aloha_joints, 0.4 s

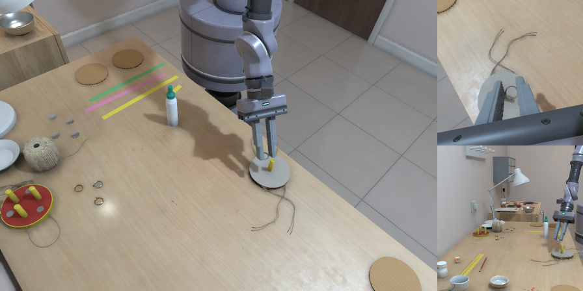R joints 40 42 121 147 23 7, 460 -313 93, 52 -24 -82, -42 -91 0, 21. Torso joints 118. Camera 716 -764 731, -43 46 -78, 68 73 6
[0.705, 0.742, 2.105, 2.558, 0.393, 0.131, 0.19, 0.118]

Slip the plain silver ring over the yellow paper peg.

[0.649, 0.769, 2.095, 2.640, 0.406, 0.077, 0.15, 0.118]
